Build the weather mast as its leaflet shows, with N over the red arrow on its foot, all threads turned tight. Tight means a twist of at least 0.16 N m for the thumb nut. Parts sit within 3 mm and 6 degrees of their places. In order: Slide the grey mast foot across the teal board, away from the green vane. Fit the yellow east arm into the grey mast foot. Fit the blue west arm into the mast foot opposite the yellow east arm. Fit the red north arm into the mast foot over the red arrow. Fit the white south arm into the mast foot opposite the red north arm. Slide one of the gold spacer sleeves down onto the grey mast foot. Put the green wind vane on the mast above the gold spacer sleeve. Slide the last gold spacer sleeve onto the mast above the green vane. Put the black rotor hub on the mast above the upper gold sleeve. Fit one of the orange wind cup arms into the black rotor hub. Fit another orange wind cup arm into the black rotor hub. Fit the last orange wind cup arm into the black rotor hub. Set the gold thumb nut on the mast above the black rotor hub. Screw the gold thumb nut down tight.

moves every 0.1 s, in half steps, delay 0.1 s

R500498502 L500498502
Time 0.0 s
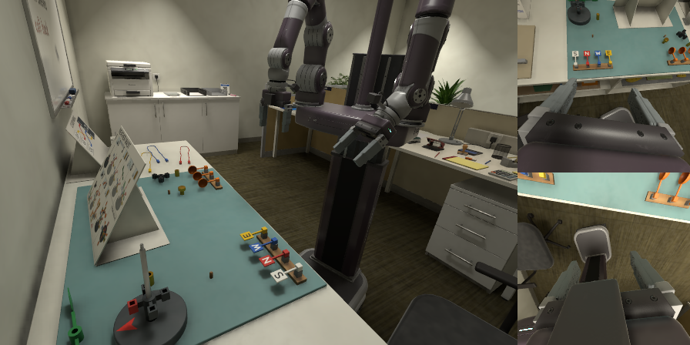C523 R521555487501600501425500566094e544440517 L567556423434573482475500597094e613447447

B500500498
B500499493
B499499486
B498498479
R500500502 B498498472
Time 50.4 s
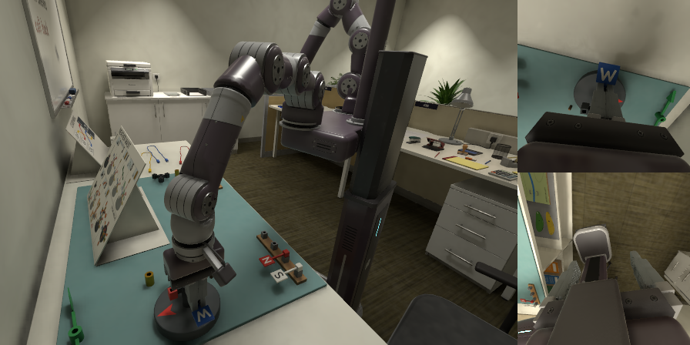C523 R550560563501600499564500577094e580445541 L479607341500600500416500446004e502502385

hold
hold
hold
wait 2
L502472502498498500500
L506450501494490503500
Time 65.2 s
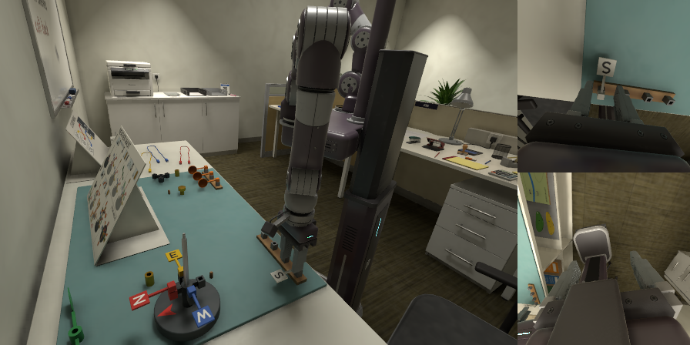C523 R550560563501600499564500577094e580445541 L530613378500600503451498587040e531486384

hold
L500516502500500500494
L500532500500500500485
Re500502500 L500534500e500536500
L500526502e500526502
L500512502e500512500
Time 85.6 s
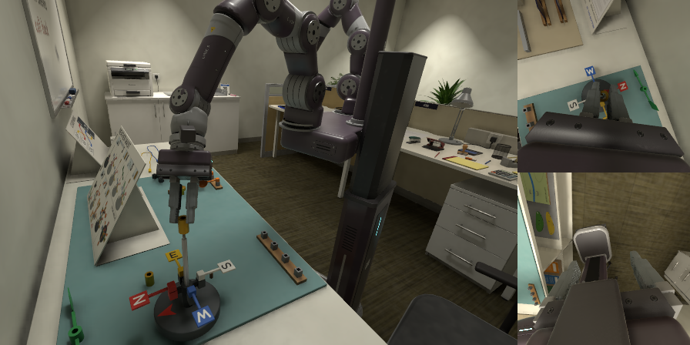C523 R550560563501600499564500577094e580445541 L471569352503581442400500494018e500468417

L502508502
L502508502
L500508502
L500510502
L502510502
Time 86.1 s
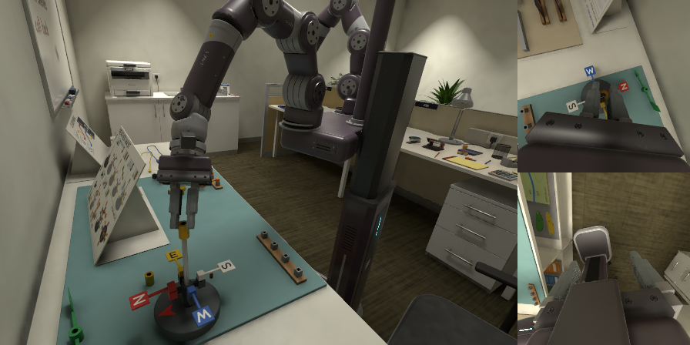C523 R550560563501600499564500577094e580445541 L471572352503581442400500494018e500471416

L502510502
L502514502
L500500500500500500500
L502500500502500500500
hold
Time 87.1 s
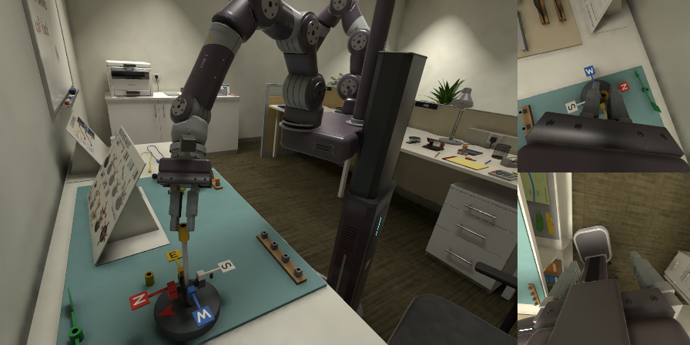C523 R550560563501600499564500577094e580445541 L471572351503581441400500494018e499471416

hold
hold
L502496502502498500500
hold
L502498500500500500500
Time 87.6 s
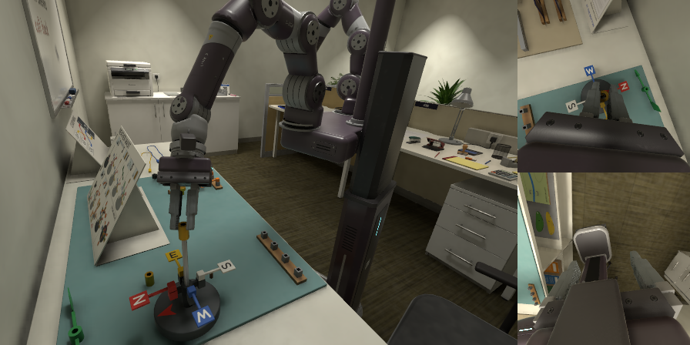C523 R550560563501600499564500577094e580445541 L471572352504581442400500494018e499471416

hold
hold
hold
hold
L502500500
L502504498
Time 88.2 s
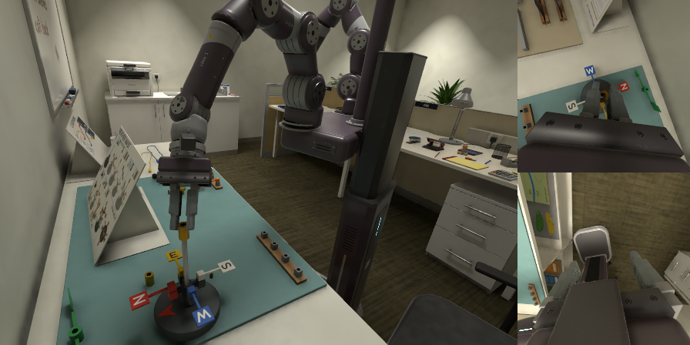C523 R550560563501600499564500577094e580445541 L471572352504581442400500494018e499471416

L502508500502500502500
L502508502
L502508502500500500500
L502506502
hold
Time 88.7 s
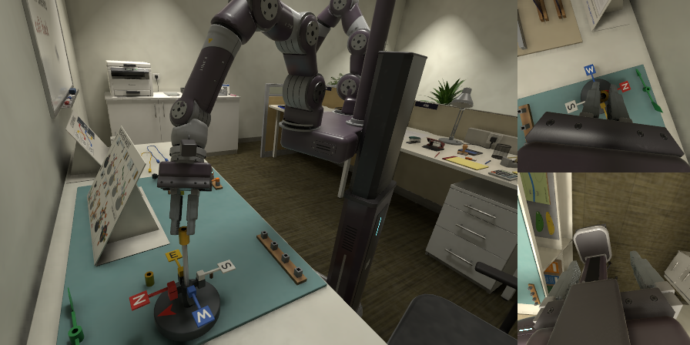C523 R550560563501600499564500577094e580445541 L472574351504582443400500494018e499472415

hold
hold
L502514502
L502532502
L500542500
L500542502
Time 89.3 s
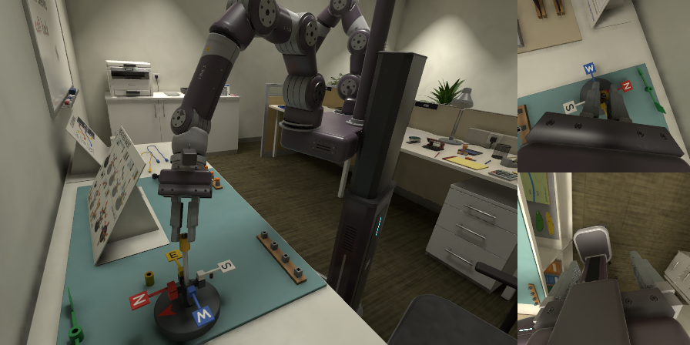C523 R550560563501600499564500577094e580445541 L471579351504582442400500494018e498475414

L502542502
L502540502
L502540502
L502542502
L502542502
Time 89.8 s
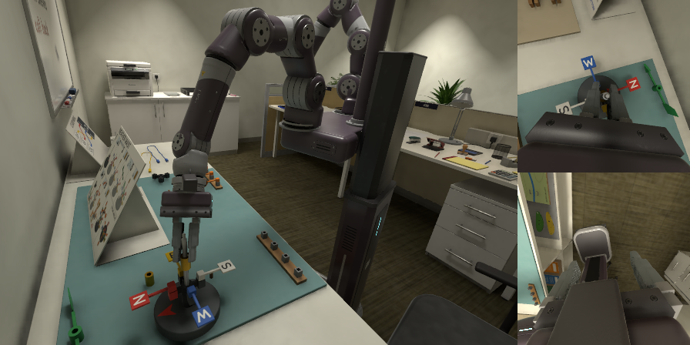C523 R550560563501600499564500577094e580445541 L471591351504582443400500494018e496485411

L502540502
L502536502
L502530502
L502518502
hold
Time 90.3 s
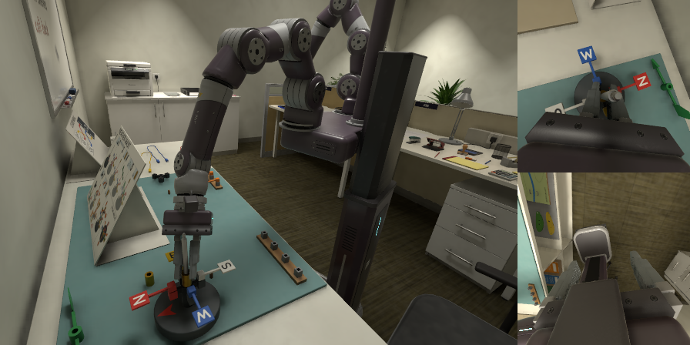C523 R550560563501600499564500577094e580445541 L471601351504582442400500494018e494494410

hold
hold
L502500502500500500515
hold
hold
hold
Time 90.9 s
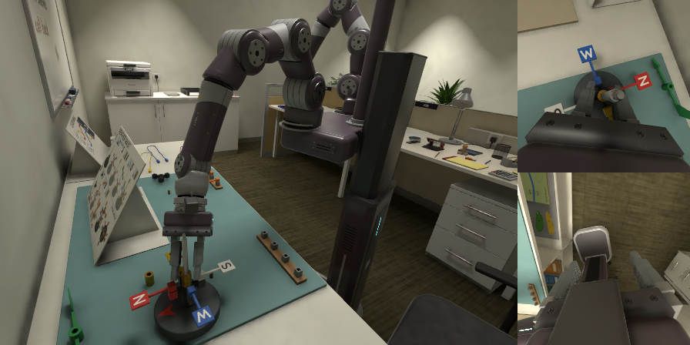C523 R550560563501600499564500577094e580445541 L472602351504582442400500494033e494495410

hold
hold
L500474514
L497452527
L491436540500502502500
L479434552500504502503
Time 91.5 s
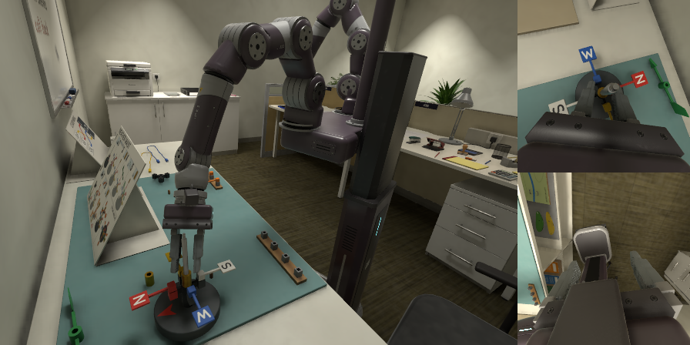C523 R550560563501600500564500577094e580445541 L471597354503582442400500494033e495490412

L452440563499506506500
L425448560499510508503
L407452516499512504500
L401450467498512500500
L403456434500510498500
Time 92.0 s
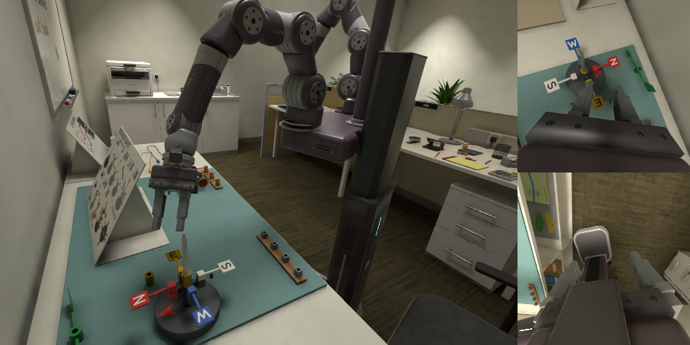C523 R550560563501600499564500577094e580445541 L457582365496581441400495501038e491479422

L405462419500508498504
L408474415498508498500
L410484414497508496500
L419500423497508496500
L432514435496508499500
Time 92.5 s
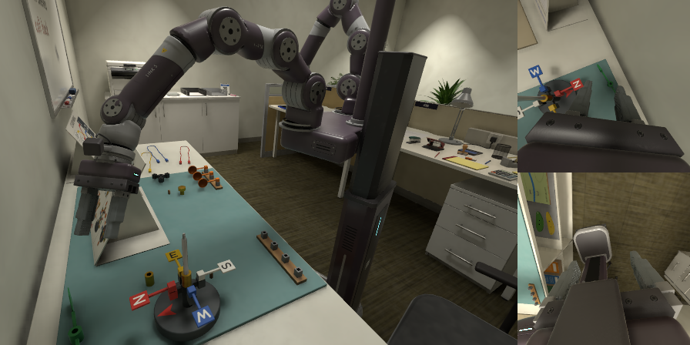C523 R550560563501600499564500577094e580445541 L429574343494581441400499509042e478492411

L459528461
L485532484
L499520496
hold
L502498502
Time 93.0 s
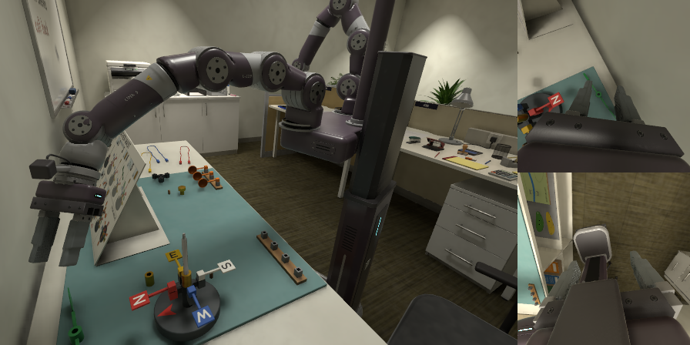C523 R550560563501600499564500577094e580445541 L422581336493580440401500511042e476504408

hold
hold
R502508502e500508500 L502506500e500512498
R502522502e500522500 L502520502e500526498
R502536502e500536500 L502534502e500540500
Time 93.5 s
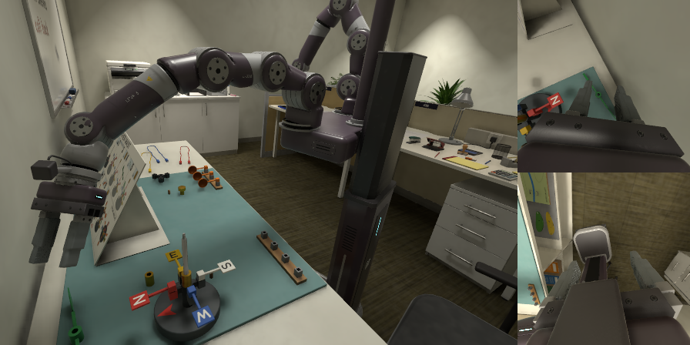C523 R550561563501600499564500577094e580445541 L421581336493580440401500511042e476505408

R502548500e496544501 L502546502e500550498
R502554500e492548503 L502554502e500556498
R500552502e494548503 L502550500e500554498
R502546502e498546500 L502544500e500548498
R502540502e502542498 L502538502e500544500
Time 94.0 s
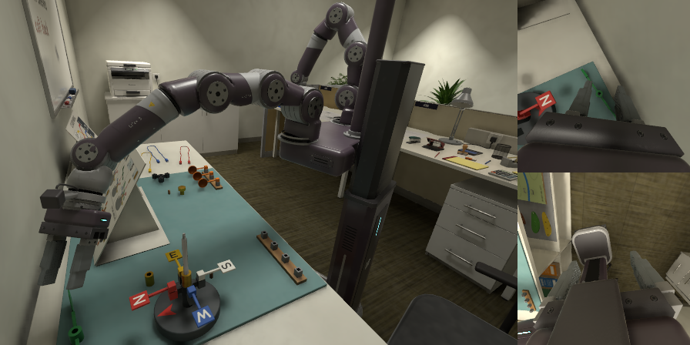C523 R550574563501600499564500577094e579457542 L421594336493580440401500511042e476517408

R502538502e502542498 L502538502e500544500
R502540502e502542498 L502538502e500544500
R502542500e502542498 L502538502e500544500
R502536500e505540495 L502532502e500540500
R502522502e509530492 L502520502e500528500
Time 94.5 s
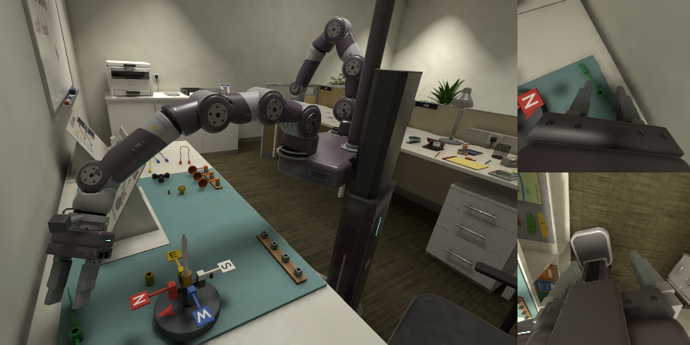C523 R550585563501600499564500577094e579468542 L422605336493580440401500511042e476529408

hold
hold
hold
hold
hold
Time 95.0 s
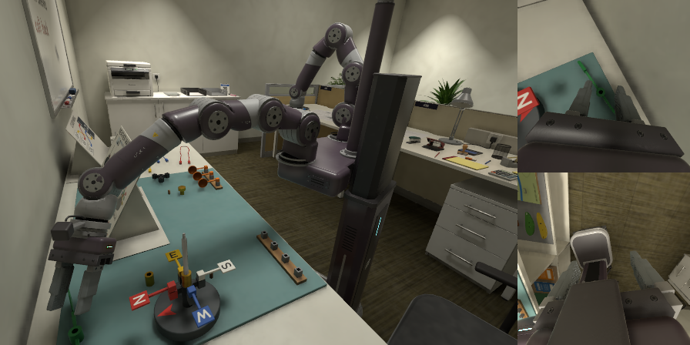C523 R550588563501600499564500577094e580472541 L422608336493580440401500511042e476532408

L502510500
L502520500
L502524500
L502518500
hold
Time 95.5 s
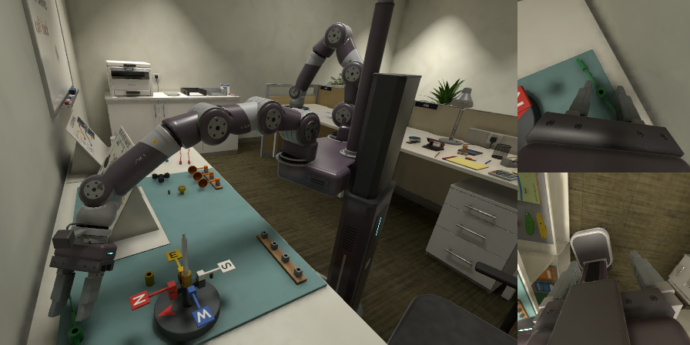C523 R550588563501600499564500577094e580472541 L422612336493580440401500511042e475535408

L502500502500500500500
hold
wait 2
L502512498
L503528495
L505534493
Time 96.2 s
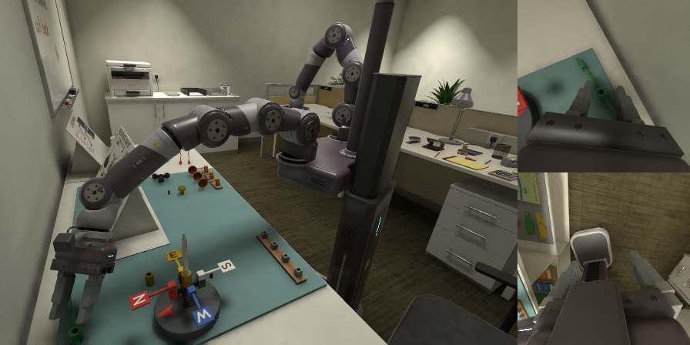C523 R550588563501600499564500577094e580472541 L422615336493580440401500511042e475539407

L503528491
L501522494
L501518496
L502510498
hold
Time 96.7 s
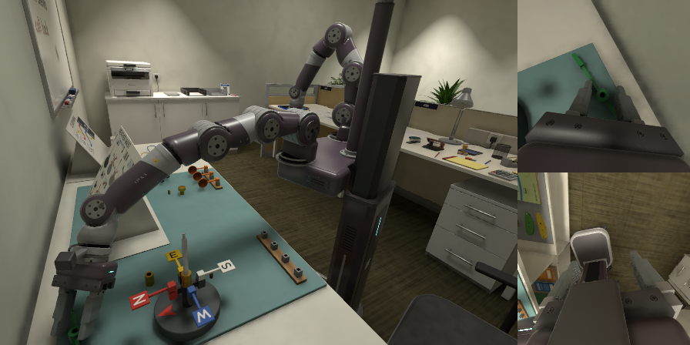C523 R550588563501600499564500577094e580472541 L422622334493580440401500511042e475546407

hold
L502496502498500500460
L502496502498500500460
L502498502500500500466
hold
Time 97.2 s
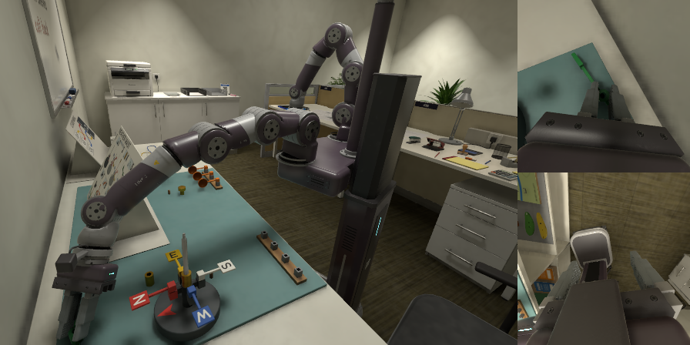C523 R550588563501600499564500577094e580472541 L422622334493579440401500511021e475546407

hold
hold
R502496500 L502494500
R502488500e500488500 L502486500e500490500
R502476502e498474500 L502472500e500476500
R502464502e498464500 L502460502e500464500
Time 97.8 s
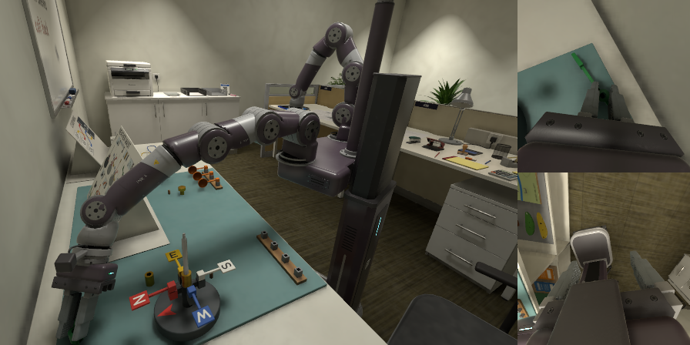C523 R550587563501600499564500577094e581471541 L422621333493580440401500511021e475546406

R502452502e503458495 L503450504e500456500
R502446502e507454493 L502444502e500450500
R502450502e504454497 L502448502e500454500
R502454500e500456500 L502452502e500456500
R500456500e498456500 L502454502e500458500
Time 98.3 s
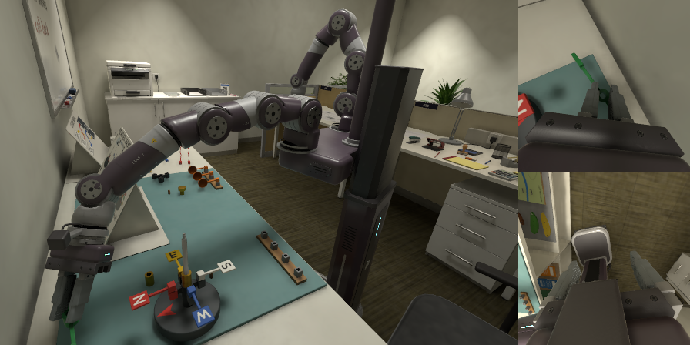C523 R550575563501600500564500577094e582460540 L422609334493580440401500511021e475533406

R500458502e498456500 L502454502e500460500
R502458502e498458500 L502454502e500460500
R502458502e500458500 L502456502e500460500
R502458502e500458500 L502456502e500462500
R502460500e498458500 L502458502e500464500
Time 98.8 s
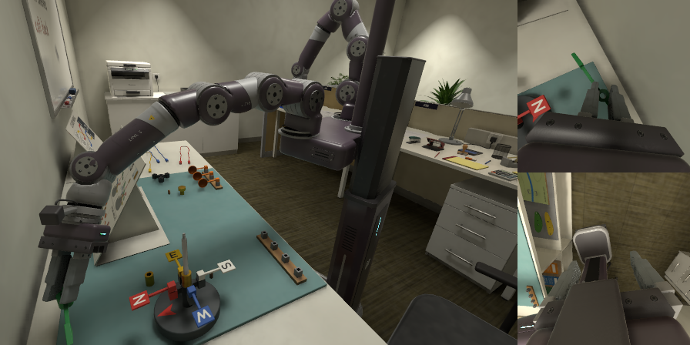C523 R550563563501600499564500577094e582448540 L422597334493580440401500511021e475522406

R502456500e500456500 L502454502e500460500
R502456502e500456500 L502454502e500460500
R502458502e498458500 L502454500e500460500
R502464502e496460503 L502462502e500466500
R502470502e491464506 L502470502e500474500
